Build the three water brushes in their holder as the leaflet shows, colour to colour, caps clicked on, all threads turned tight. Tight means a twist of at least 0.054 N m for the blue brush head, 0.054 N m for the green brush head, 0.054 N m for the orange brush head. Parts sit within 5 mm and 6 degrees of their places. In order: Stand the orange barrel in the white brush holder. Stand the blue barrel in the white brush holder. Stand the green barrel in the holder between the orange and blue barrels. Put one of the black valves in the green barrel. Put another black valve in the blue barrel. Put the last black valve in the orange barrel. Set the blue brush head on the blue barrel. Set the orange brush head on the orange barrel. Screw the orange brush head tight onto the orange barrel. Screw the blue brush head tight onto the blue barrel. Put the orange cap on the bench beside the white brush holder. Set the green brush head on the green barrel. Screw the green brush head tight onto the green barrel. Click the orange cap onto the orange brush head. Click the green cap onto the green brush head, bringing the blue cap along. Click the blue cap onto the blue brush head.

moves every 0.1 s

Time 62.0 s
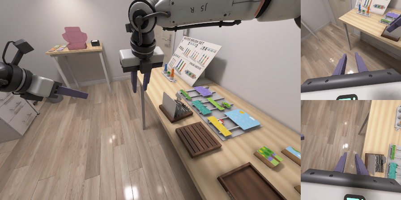C538 R492560348487594532593500537033e570490297 L434562342528570565592500461034e374518235 E488538

L501499500 B500500446
B500500442
R501500500 B500500439
B500500435
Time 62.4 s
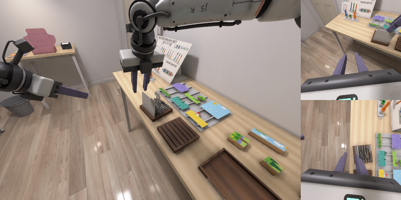C538 R492560348487594532593500537033e568490299 L434562342528571565592500461034e374518232 E488538

B500500432
B500500429
R500500500500501500500 B500500426
B500500424
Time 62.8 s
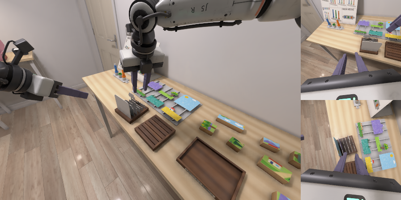C538 R492560348487594532593500537033e570490297 L434562342528571565592500461034e374518235 E488538

B500500422
B500500419
L501500500 B500500417
B500500417
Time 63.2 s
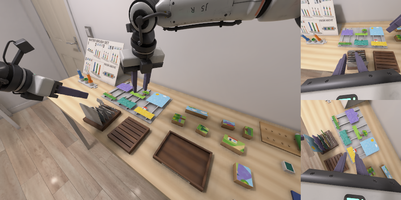C538 R492560348487594532593501537033e570490297 L434562343528571565592500461034e374518235 E488538

B500500416
B500500415
B500500414
B500500414
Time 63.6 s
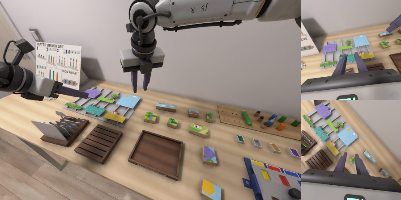C538 R492560348487594532593501537033e567490299 L434562343528571565592500461034e374518231 E488538

B500500414
B500500415
B500500416
B500500417
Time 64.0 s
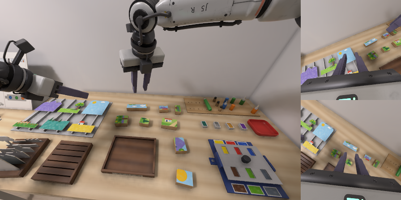C538 R492560348487594532593501537033e567490299 L434562343528571565592500461034e374518231 E488538

B500500418
B500500419
B500500421
B500500424
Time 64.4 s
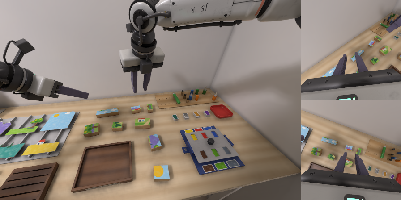C538 R492560348487594532593501537033e568490299 L434562343528571565592500461034e374518232 E488538

B500500426
L499500500 B500500429
B500500432
B500500435
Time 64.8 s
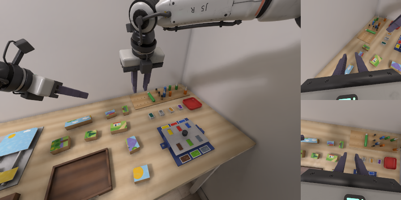C538 R492560348487594532593501537033e568490299 L434562343528571565592500461034e374518232 E488538

B500500439
B500500443
B500500446
B500500450
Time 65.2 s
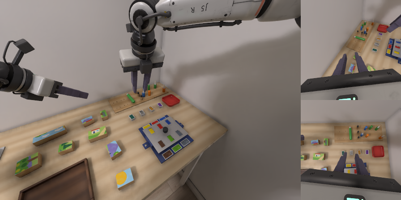C538 R492560348487594532593501537033e568490299 L434562343528571565592500461034e374518233 E488538

B500500454
L499500499 B500500459
R499500500 B500500464
B500500468
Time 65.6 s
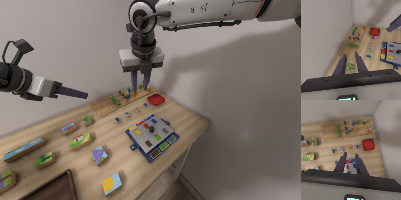C538 R492560348487594532593501537033e569490298 L434562342528571565592500461034e374518234 E488538

B500500473
B500500478
B500500483
R499500499 L499500499 B500500488
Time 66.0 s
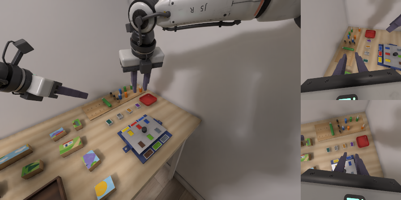C538 R492560348487594532593500537033e570490297 L434562342527571565592500461034e374518235 E488538

B500500493
hold
hold
R499497496 L501493501499494500500
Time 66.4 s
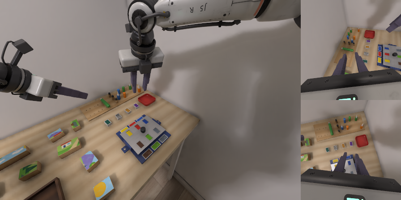C538 R492560348487594532593500537033e570490297 L433562342527571566592500462034e374518235 E488538

R497494489 L502488504497488501500
R494493478 L507494513496481501500
R491495468 L511507522494474501500
R489497463 L515522528492467501500
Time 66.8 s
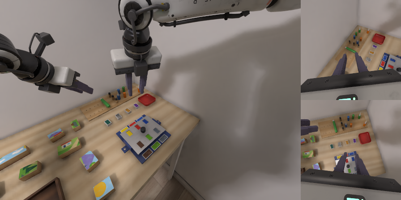C538 R489557337487594532593500537033e569486295 L437562349504576565600500493034e382510246 E488538

R490501464 L516532531491461500500e558483565
R493504474 L514539531491458498500e567495564
R496505485 L513540528492458497500
R498504494 L510538524493462496500
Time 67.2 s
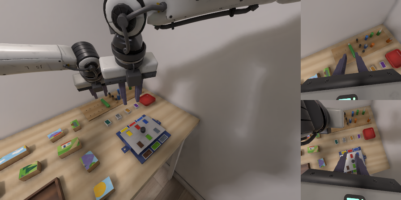C538 R486558327487594532593500536033e568483292 L443578362472584546585500552034e409508273 E488538

R499501498 L507534519495469496500
L501526512498482498500
L497517507500494499500
L496508504
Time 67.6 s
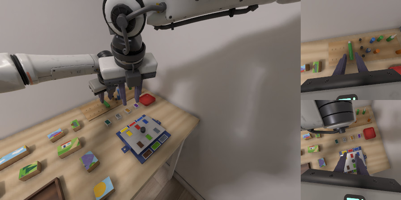C538 R486559327487594532593500537033e568483292 L444588367465587536571500570034e424517282 E488538

hold
L499501500500500500500
hold
L500501500
L498505502
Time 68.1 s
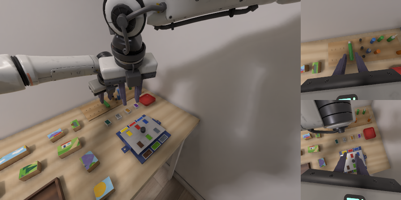C538 R486559327487594532593500537033e568483292 L443588367465587536571500570034e424517282 E488538

L496511504
L494516506
L494517507
L494515506
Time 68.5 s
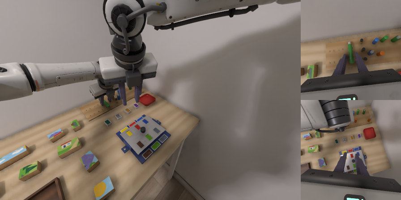C538 R486559327487594532593500537033e568483292 L441595369465587536571500570034e424521283 E488538

L496512505500500500481
L497507503
L499503501
hold
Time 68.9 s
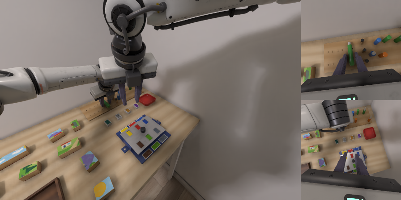C538 R486559327487594532593500537033e568483292 L440598371465587536571500570022e424524284 E488538

L500500500
hold
hold
L500500500500500500496
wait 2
L500492500
R499500500 L499484499500502501500
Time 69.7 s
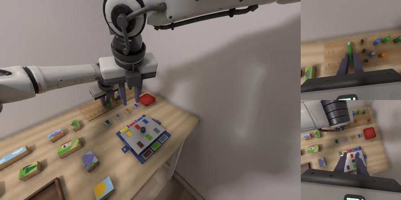C538 R486559327487594532593500537033e568483292 L440597371465587536571500570018e424523284 E488538

R496496499501497500500 L496478492502510502500
R492492498502493500500 L493477483505519504500
R486487496503489501500 L491475477507525505500
R478482493505483503500 L490473473509529505500e444476458
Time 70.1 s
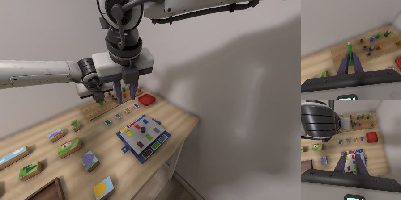C538 R481554326482593533588500548033e567483292 L436585363473580553589500545018e409514275 E488538

R472478492506479504500 L490471469510532504500
R466474490507475505500 L488468465511535502500
R461472489507472506500 L487466463512538501500
R465476490505475506500e499506506 L489470466511534500500e452513425
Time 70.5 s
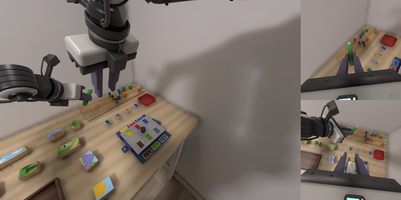C538 R468544322465588532567499575033e567484293 L432572350500570572600500500018e382511247 E488538

R472481492503479506500e498506506 L492476473509527499500e469512438
R477484494503482506500 L493479478508524498500e479516449
R477485494503483505500 L492480479507523497500
R477485493502484505500 L492481479507522497500
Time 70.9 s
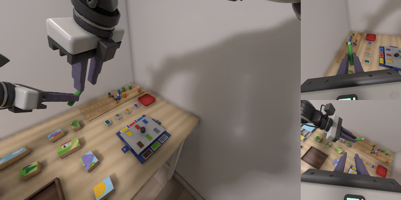C538 R455536318448583522539500592033e565487296 L428561338534558574591499459018e371519223 E488538

R477486494501484505500 L492481481507521497500e492527472
R478486495501484505500 L493482481507521496500e495525479
R476486494501483506500 L492481477506523495500e497519484
R472483492501480507500 L491477473507527494500e498515492
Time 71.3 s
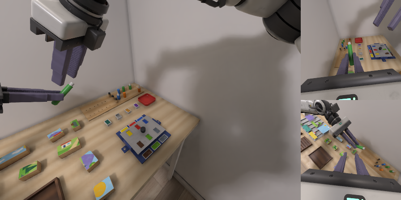C538 R447530316439579511518500598033e561493300 L424554330556550566577499436018e368529213 E488538

R469481491501479507500 L491474470508530492500e499510503
R469484491501479507500 L490471467507534490500e501501515
R470488492500480507500 L489468464506537488500e503496530
R478496495499487504500 L491473469505532489500e504497534
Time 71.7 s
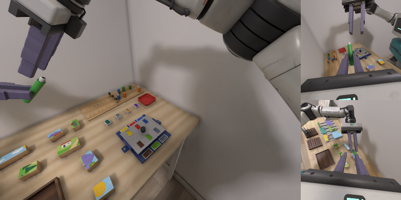C538 R432523312431571489484500599033e549500303 L418539314590531530532499405018e368530218 E488538

R487503497500495502500 L494484478503522492500
R495503498 L498493487501512496500
R499502500
hold
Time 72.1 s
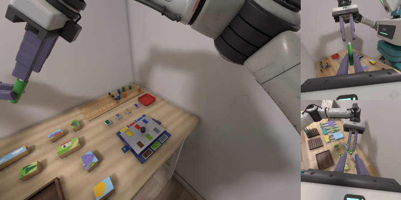C538 R430524311430571488482500598033e545502303 L417537309595525517517500402018e369530225 E488538

hold
hold
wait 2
L501501501
hold
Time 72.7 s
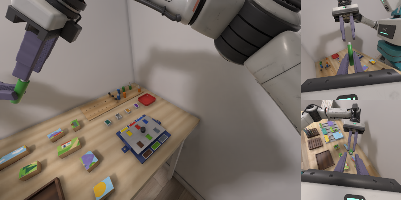C538 R430524311430571488483500598033e545502303 L418537309595526517517500402018e370530225 E488538

hold
hold
R496505500
R492510500
R488514499
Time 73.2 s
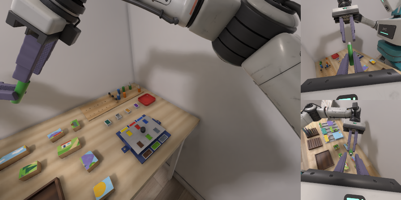C538 R428526311430571488483500598033e544503303 L418537309595526517517500402018e370530226 E488538

R485515498
R486514497
R490511498500500500481
R494506499
